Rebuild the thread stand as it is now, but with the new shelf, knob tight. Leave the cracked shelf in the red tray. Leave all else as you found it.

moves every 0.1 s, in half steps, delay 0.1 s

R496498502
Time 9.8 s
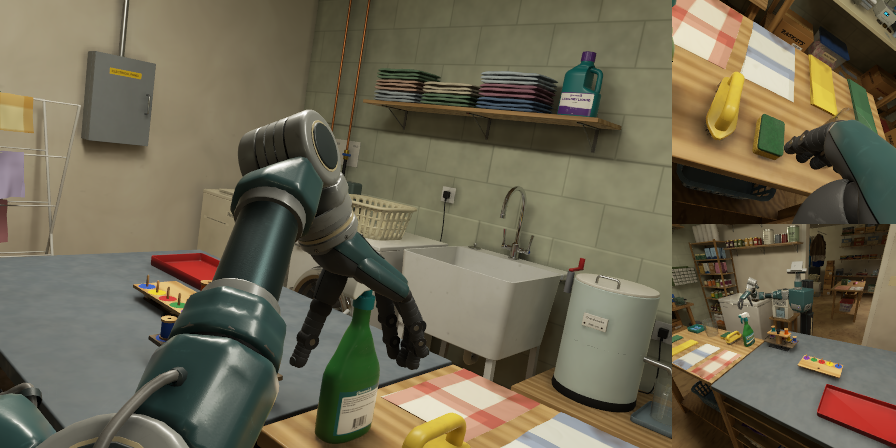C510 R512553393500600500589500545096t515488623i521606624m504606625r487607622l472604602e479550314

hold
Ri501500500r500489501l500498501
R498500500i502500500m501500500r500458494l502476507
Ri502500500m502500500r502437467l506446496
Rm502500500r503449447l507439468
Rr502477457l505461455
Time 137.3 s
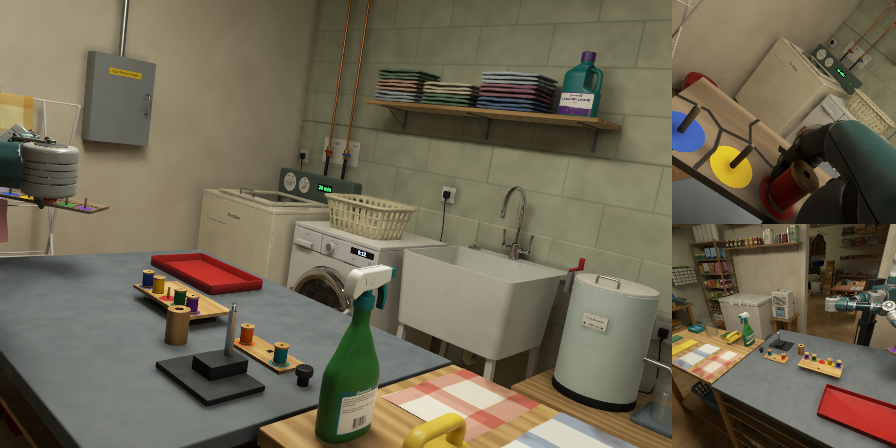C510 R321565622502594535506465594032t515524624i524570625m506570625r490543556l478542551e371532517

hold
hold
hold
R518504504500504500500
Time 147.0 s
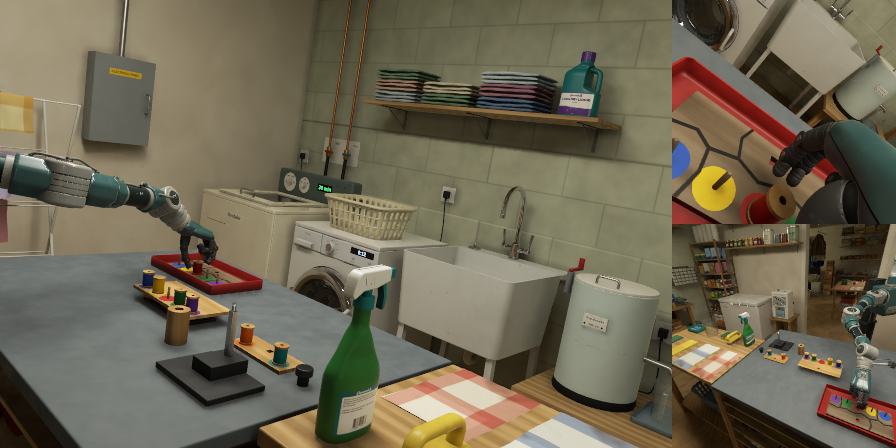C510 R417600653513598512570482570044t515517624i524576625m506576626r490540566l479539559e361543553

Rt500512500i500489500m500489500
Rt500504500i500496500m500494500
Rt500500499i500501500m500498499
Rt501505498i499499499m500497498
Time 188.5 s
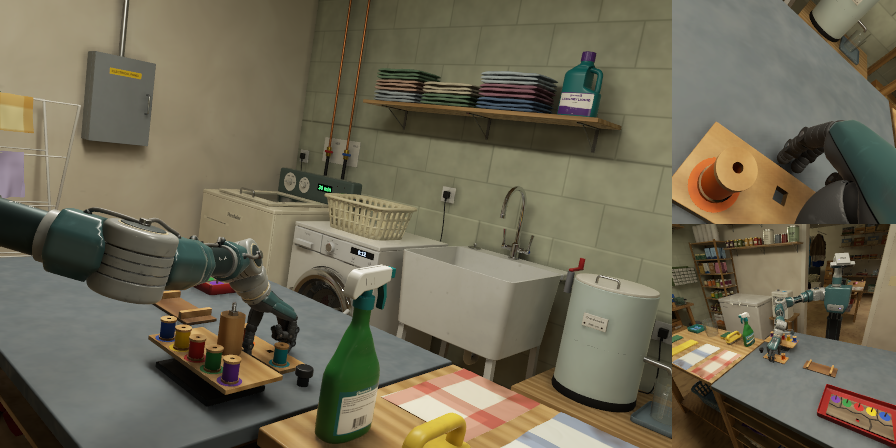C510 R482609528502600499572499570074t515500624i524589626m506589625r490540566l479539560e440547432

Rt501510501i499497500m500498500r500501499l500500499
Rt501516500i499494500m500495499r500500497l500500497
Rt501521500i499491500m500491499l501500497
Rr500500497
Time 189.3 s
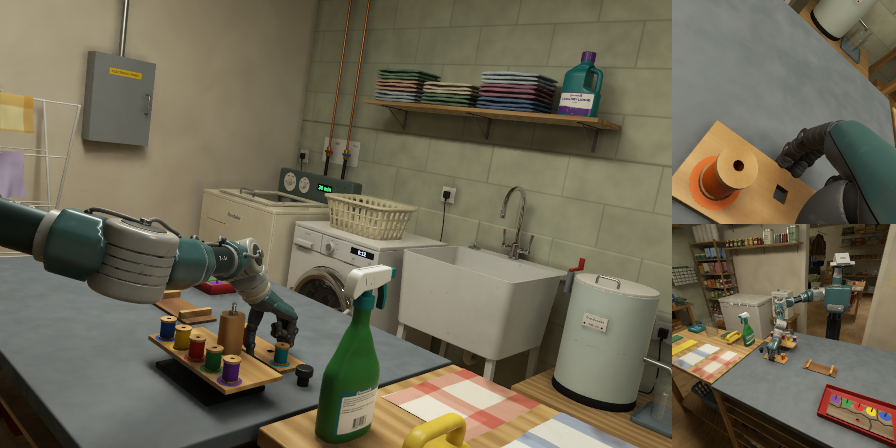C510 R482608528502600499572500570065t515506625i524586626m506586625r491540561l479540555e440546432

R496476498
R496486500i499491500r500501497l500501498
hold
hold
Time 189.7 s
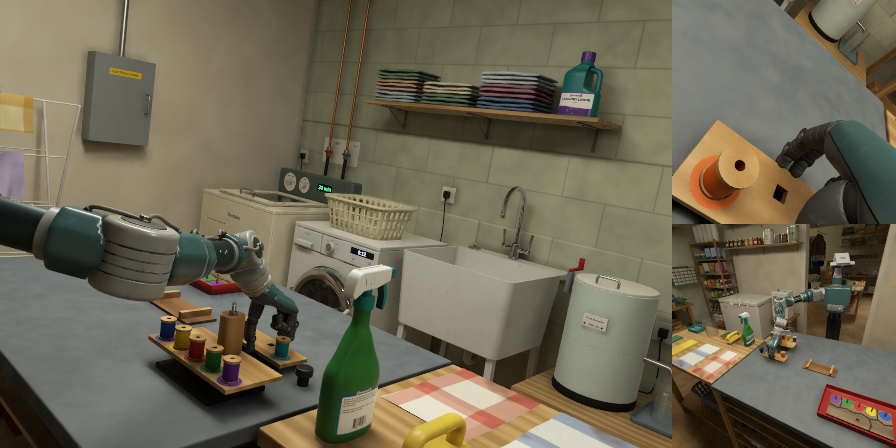C510 R482605528502600499572499570065t515506625i524586626m506586625r490540558l479540552e440545431

Rr499501499l500501499
R498494498
R498476498
R496454498r500502499
R494428498
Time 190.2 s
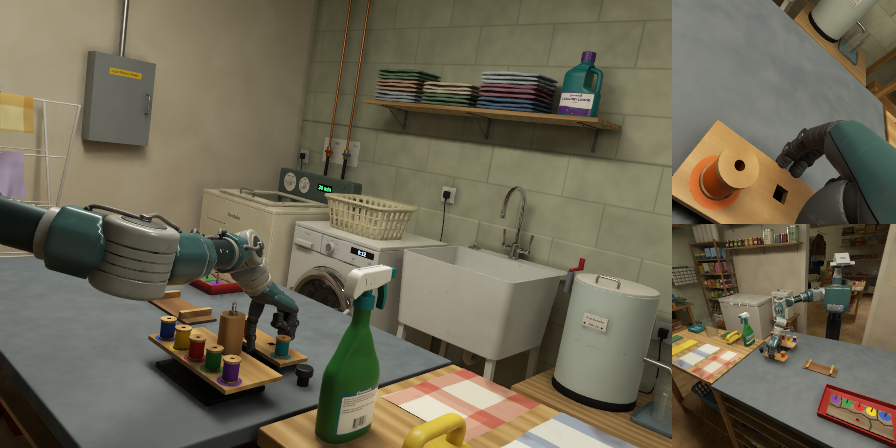C510 R482604528502600499572499570065t515506625i524586626m506586625r490541557l478541551e440545431

R492416494
R492406490e504458490
R488408482
R482410474
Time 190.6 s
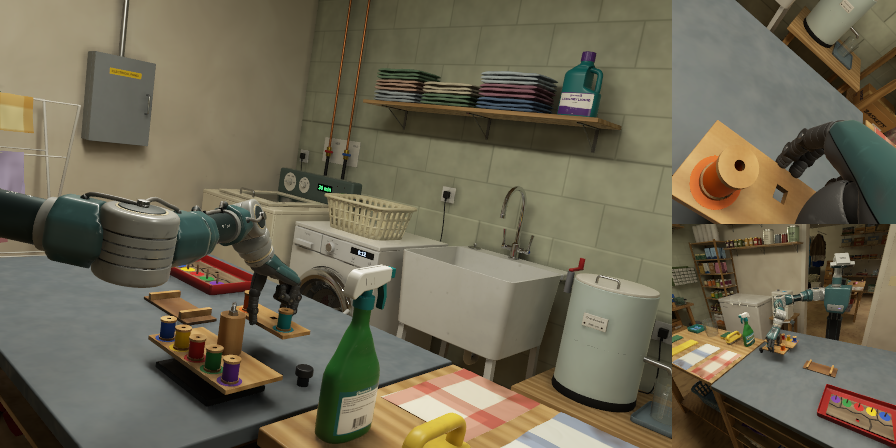C510 R481590527502600499572499570065t515506625i524586626m506586625r490543556l478541551e441539429

R476418464
R470434452498500500500
R466450440
R460472430
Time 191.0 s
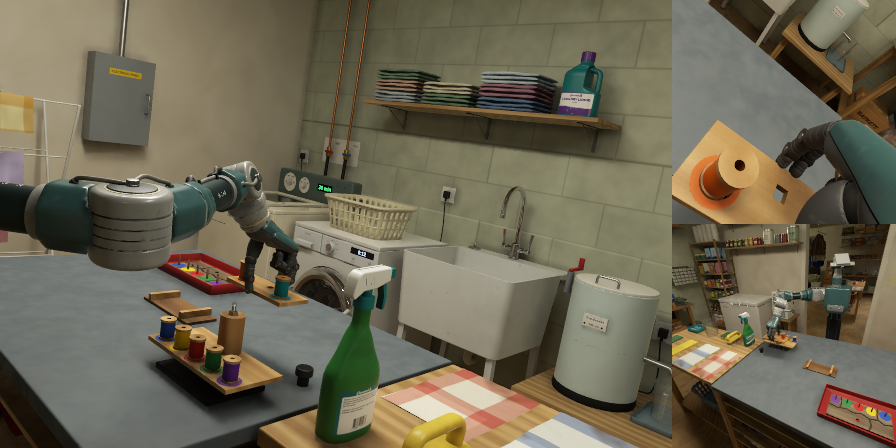C510 R477572520502600499572499570065t515506625i524586626m506586625r490543556l478541551e441533422

R456488424
R454502422498500498500e480498420
R458504428
R466510446
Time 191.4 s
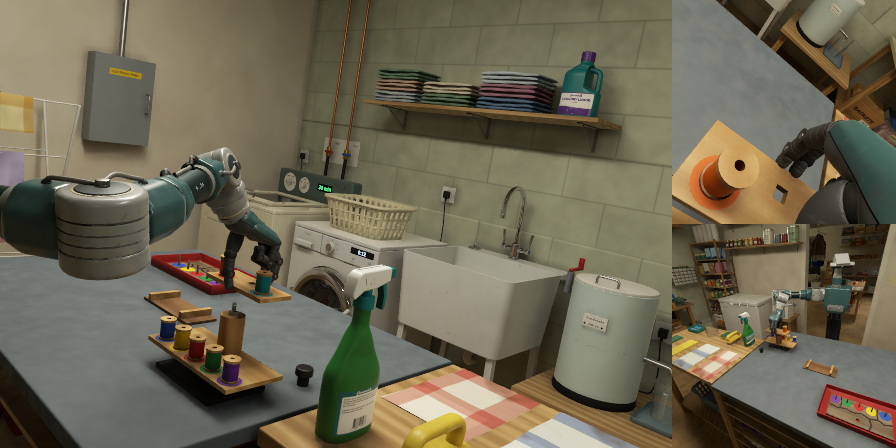C510 R469568505503600498572499570065t515506625i524586626m506586625r490543556l478541551e438532406

R478514464
R488510484
hold
hold
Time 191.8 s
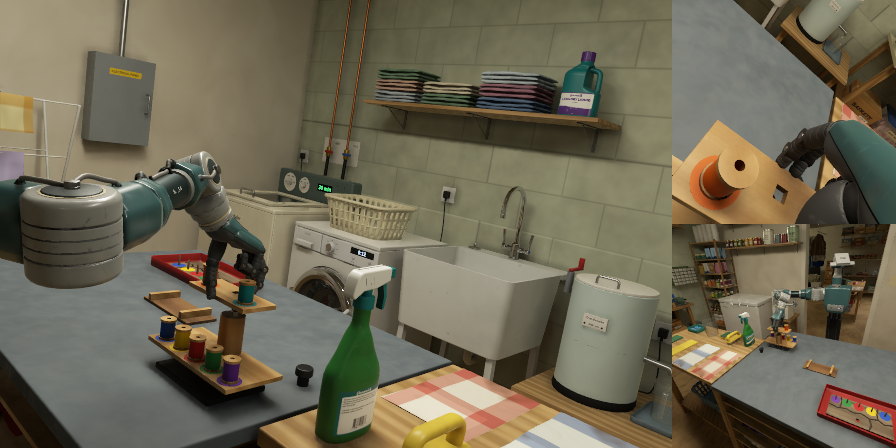C510 R465571496504600498572499570065t515506625i524586626m506586625r490543556l478541551e434532398

hold
hold
R498498498
R498502498500498500500
R498506496
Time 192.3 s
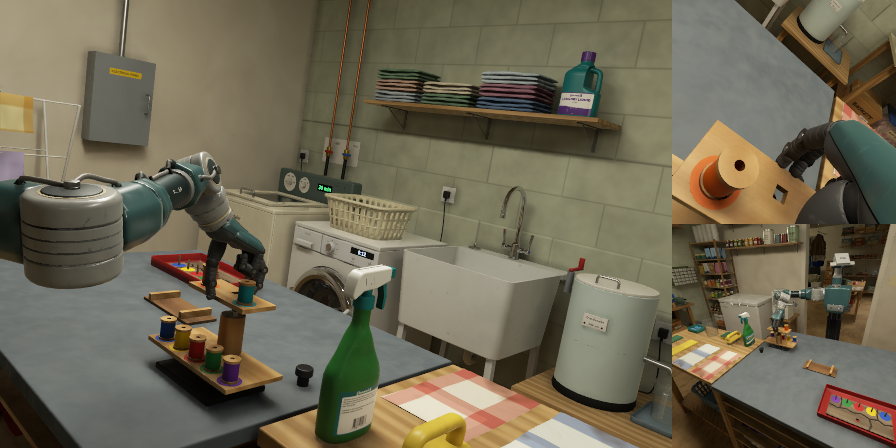C510 R465571496503600498572499570065t515506625i524586626m506586625r490543556l478541551e435532398

R498510498500498502500
R498510498
R498510500
R496510500
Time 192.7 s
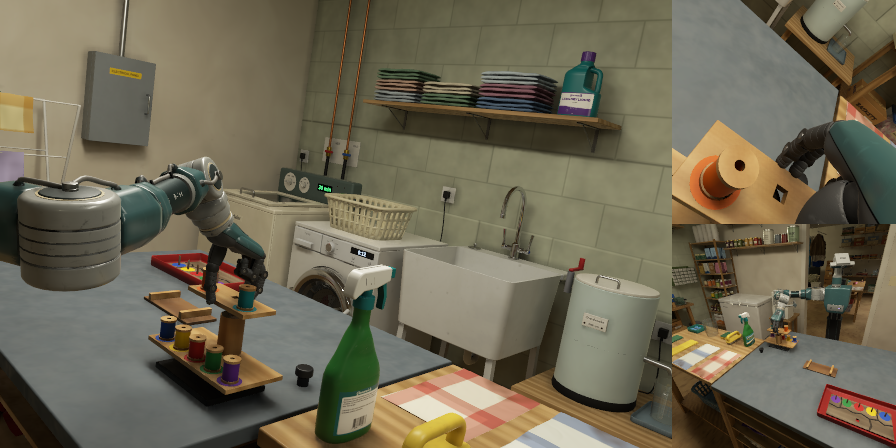C510 R465573496503600498571500571065t515506625i524586626m506586625r490543556l478541551e434533397

R496510500
R496508500
R498508500
R498508500
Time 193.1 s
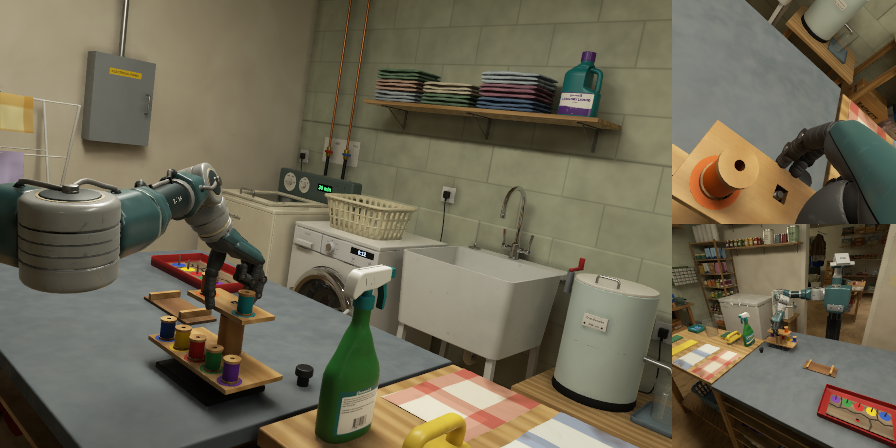C510 R465575496502600498571500571065t515506625i524586626m506586625r490543556l478541551e434533397

R498510500
R496510500
R496510500
R496508500
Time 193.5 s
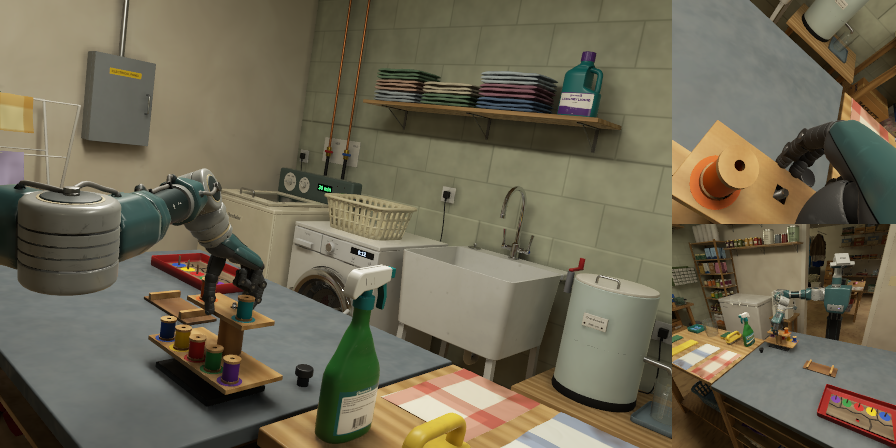C510 R465578496502600498571500571065t515506625i524586626m506586625r490543556l478541551e434534397

hold
R498500500
hold
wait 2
Rt500509500i500496500m500495500
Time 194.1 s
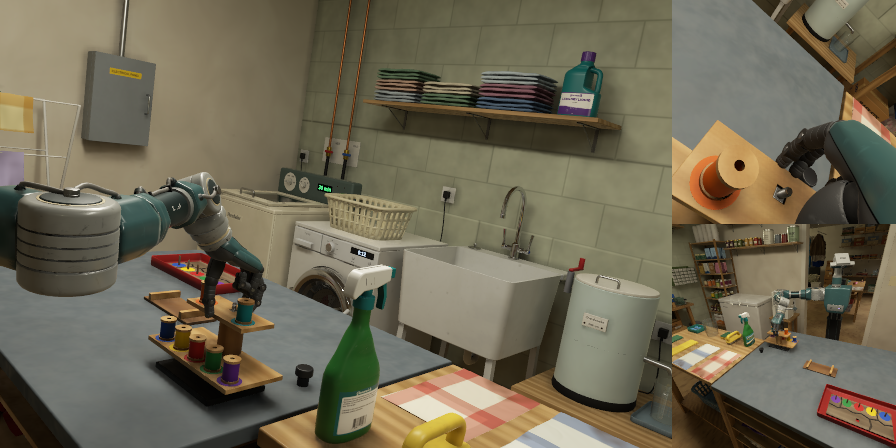C510 R465579496503600498571500571065t515506625i524586626m506586625r490543556l478541551e434534397

Rt500499500i500499500m500499500
Ri500501500m500501500
Rt500499500i500502500m500502500
Rt500499500i500503500m500503500
Rt500498500i500503500m500503500
R496500500t500494500i500506500m500507500r500499504l500500502
Rt500496500i500506500l500499503
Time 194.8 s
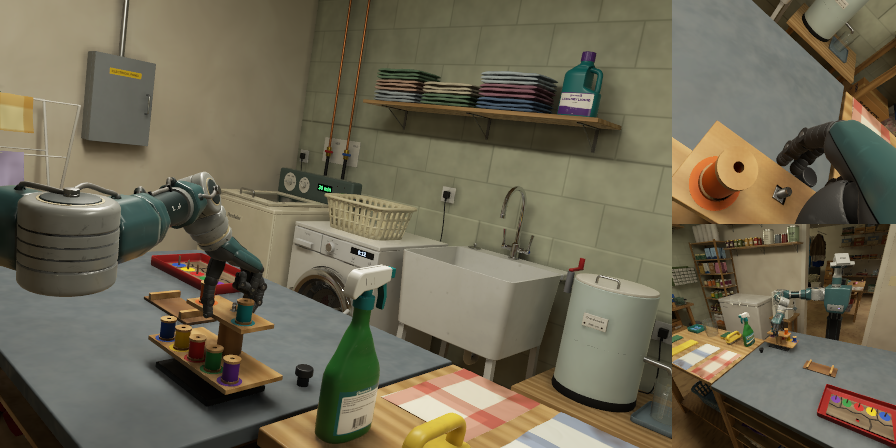C510 R465579496503600498571500571072t515503624i524589626m506589625r490543556l478541551e434534397

Rr500498507l501498506
hold
R498490500r500501503l500500503
R498474500r500500502l500500502
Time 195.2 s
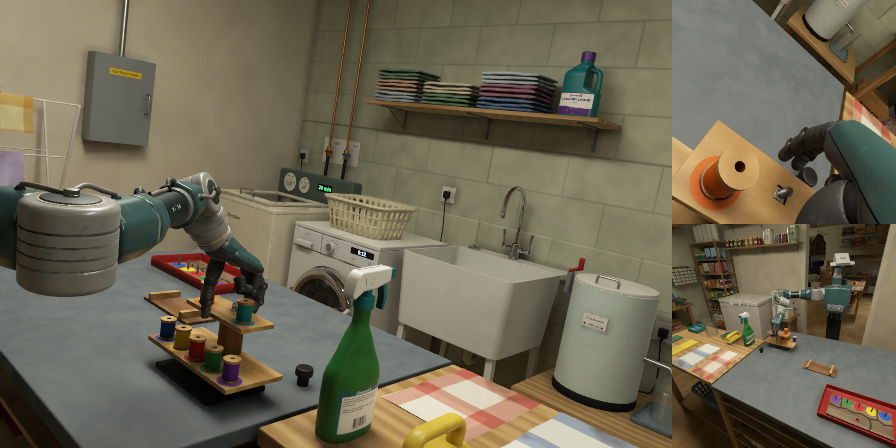C510 R465579496502600498571500571082t515499624i524595626m506595625r490541563l479539557e434534397

R504452500r500500502l500500502
R514436502
R538436506r500499501
R564446510r500499501
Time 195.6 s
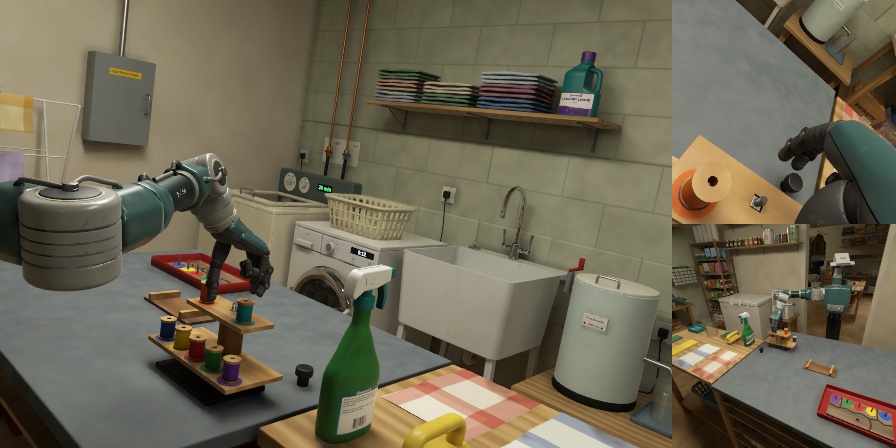C510 R467569496503600498571500571082t515498624i524595626m506595625r490541565l478539559e434533398

R588468510502500502500e512488534
R598486509502500502500e512494536
R596512510502500502500e512498540
R586538510e512512540
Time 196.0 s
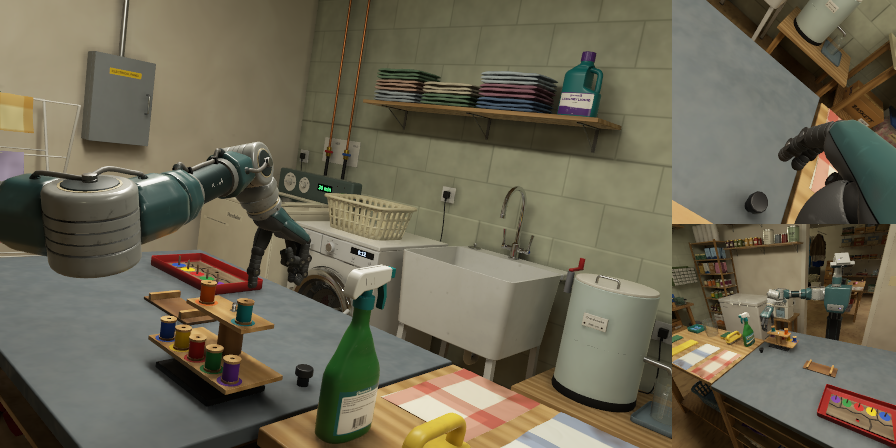C510 R486564498501600499571500571082t515498624i524595626m506595625r490540566l479539559e437531404

R570562508e508520530
R550584504502500500500
R534596502
R520602500
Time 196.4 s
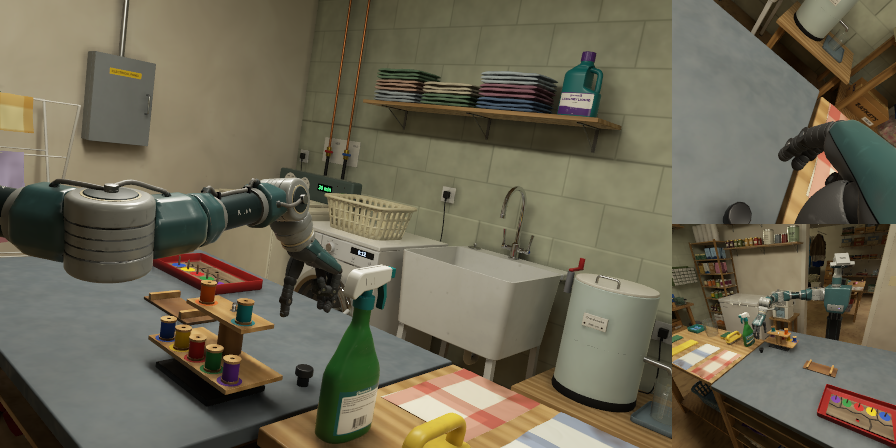C510 R499577500499600499571501571082t515499624i524595626m506595625r490540566l479539559e439534411

R508590500
R500570500
R498542500
R496520500
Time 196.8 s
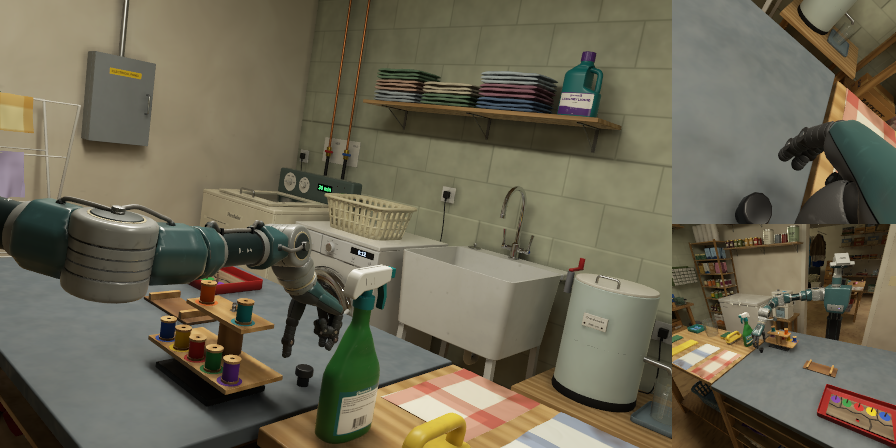C510 R501594500500600500571501571082t515499624i524595626m506595625r490540566l479539559e439540413

hold
hold
hold
R498516500t500505500i500496500m500494500
R498532500t500511500i500491500m500489500
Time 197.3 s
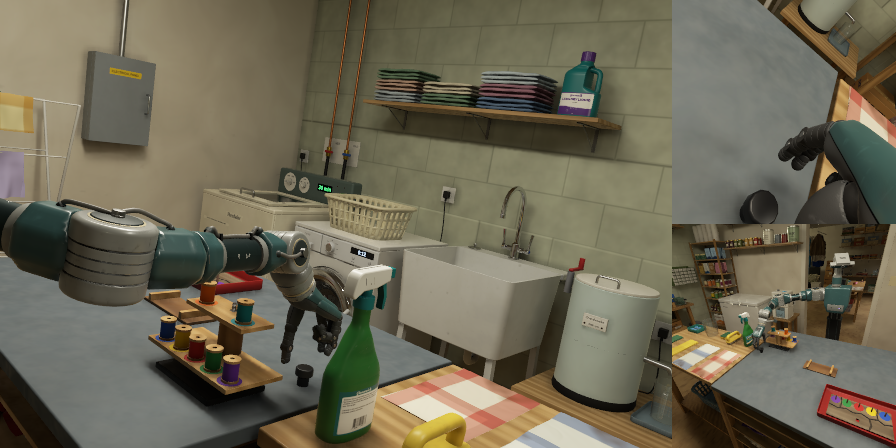C510 R501596500500600500571500571082t515499624i524595626m506595625r490540566l479539559e439541413

R498540500t500511500i500490500m500488500
R498530500t500511500i500490500m500488500
R498516500t500509500i500490500m500495500e502502508
Rt500503500i500496500m500496500
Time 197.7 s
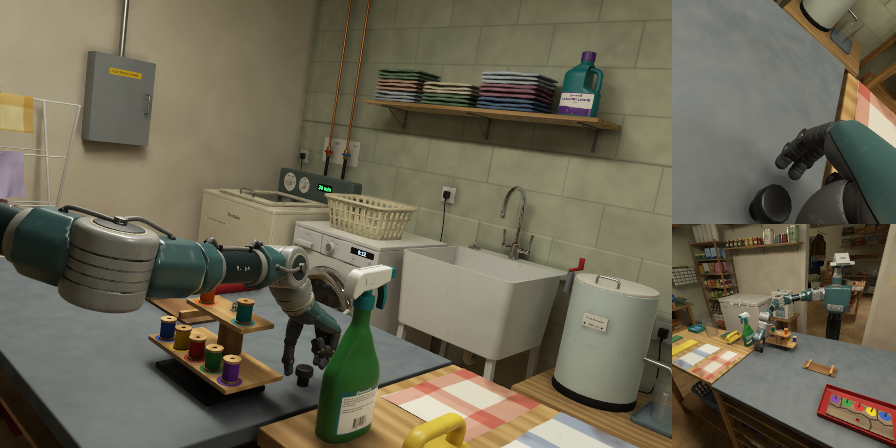C510 R502603500500600500571500571058t515510625i524584626m506582625r490540566l479539559e439544414

Rt500502500i500496500m500498500
hold
Rt501507499i500495499m500496499r500500498l500500499
Rt500504500i500494500m500495500r499500500l501500500
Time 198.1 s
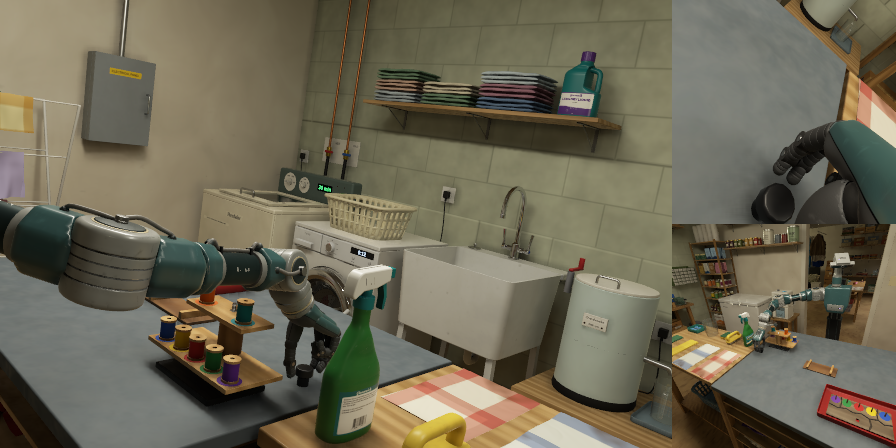C510 R502603500500600500571500571048t515515625i524578626m506578625r490540566l479539559e439543414

Rt500508500i500490500m500490500r500500501
Rt500510500i500488500m500489500r500500501l500500501
Rt500511500i500493500m500493500
Rt500502500i500495500m500495500
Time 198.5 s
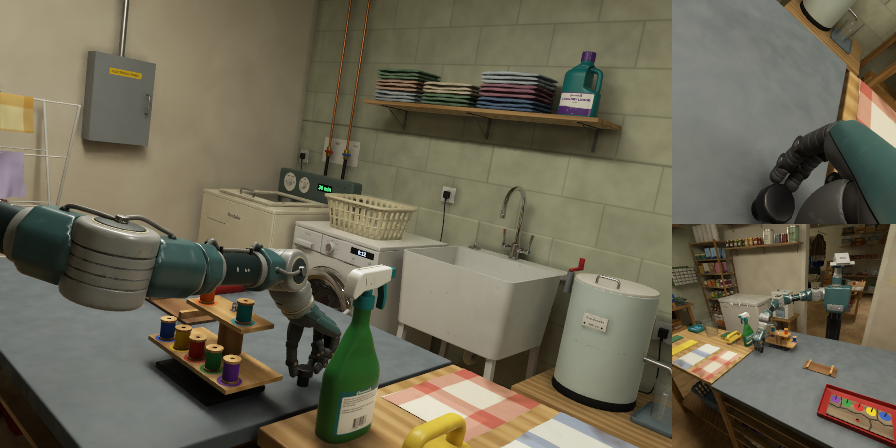C510 R502603500500600500571500571030t515523624i524567626m506568625r490540566l479539559e439543414

Rt500503499i499497499m500498499
Rt501508498i499494498m500496498r500500497l501500498
Rt502514497i499494498m500495498
R496494500r500500497l501500497
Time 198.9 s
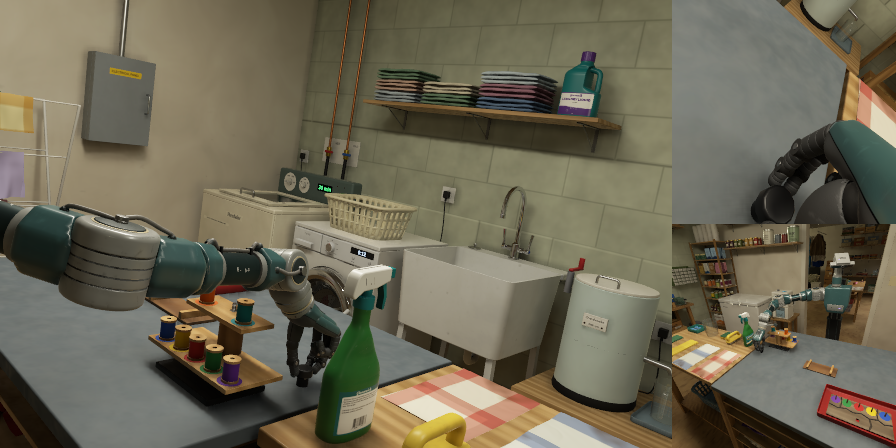C510 R502603500500600500571500571028t515523625i524565626m506566625r490540566l478539560e439543414

R496488500t501514496i499493498m500494498r500500497
R496464500t501514497i499492498r500500497l501500498
R494434500500496500500m499493498r500500497l500500498
R490406500500486500500
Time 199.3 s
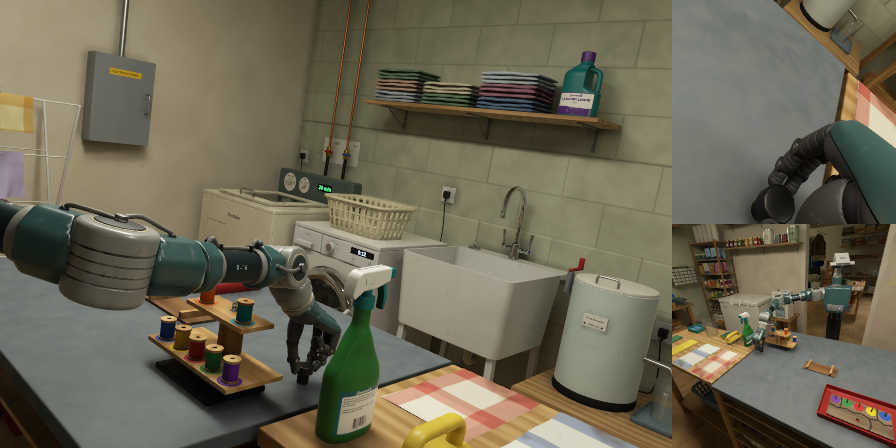C510 R502602500500600500571500571026t515525624i524565626m507566625r490540562l479539556e439542413

R482392498500470500500r500501497l500500498
R472396498500450500500
R464406498500430500500m500494498r500501498l500501498
R458426498500418500500e504480512
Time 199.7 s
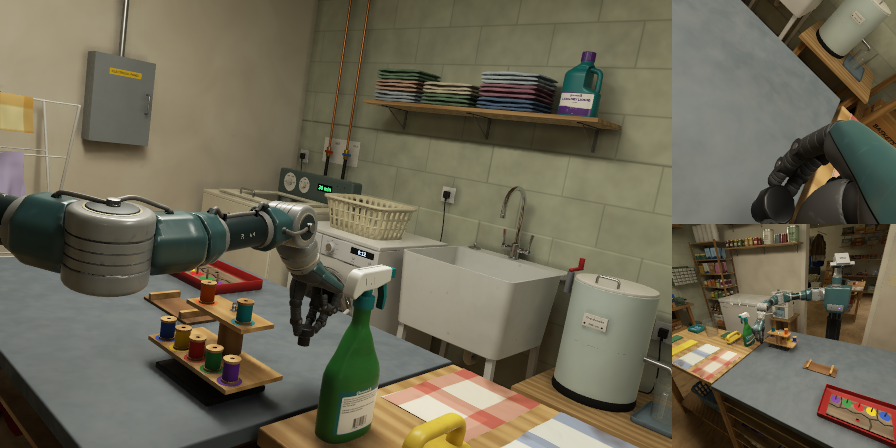C510 R499581500500600500555500583026t515525625i524564626m506565625r490540559l479540554e439537411

R456444498500410500500r500501498l500501498e506488528
R454462498498408500500e508494542
R452476498498408502500e508500554
R452484498500408502500r499502499l500501499e508496560
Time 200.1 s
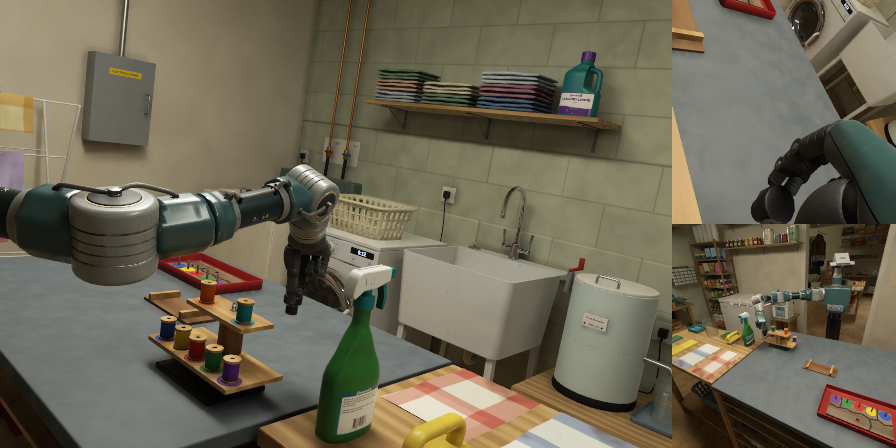C510 R491569499501600500499500600026t515525625i524564626m506565625r490541557l478541552e440535415

R452492498500408502500
R454496498498408500500
R454496498498408500500
R452496496498408500500
